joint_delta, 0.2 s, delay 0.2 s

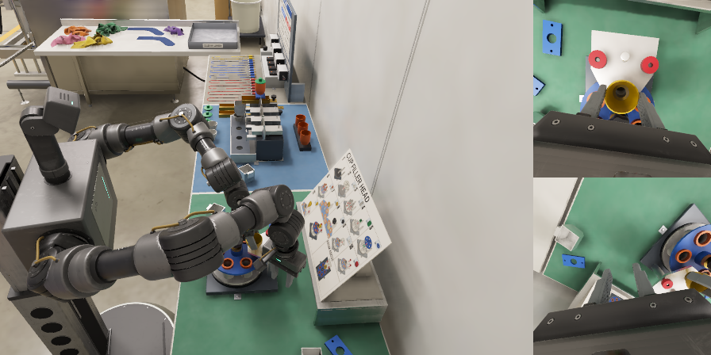R joints 123 25 -128 80 -73 33 100, 602 -297 1017, 0 0 -100, -64 77 0, 37. L joints 110 -12 -108 73 -68 11 -19, 571 -90 955, 25 -8 -96, -30 -95 0, 54. Torso joints 670. Base. Camera 389 -852 1869, 21 74 -64, 97 -25 3

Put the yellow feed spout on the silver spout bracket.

L500500500500500500500510 B500500500
